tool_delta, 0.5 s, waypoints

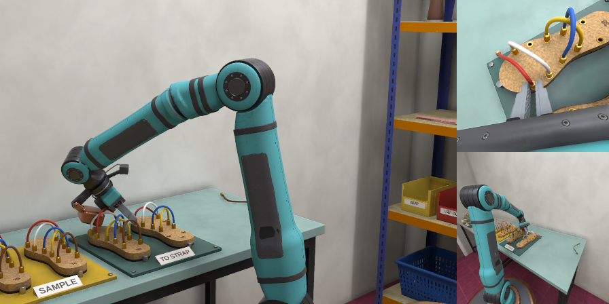R -279 570 1729, 59 76 27, 40 2 -92, 10. Camera 627, 0 21 98, 100 -1 0

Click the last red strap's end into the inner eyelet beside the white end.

R493499512500497500490
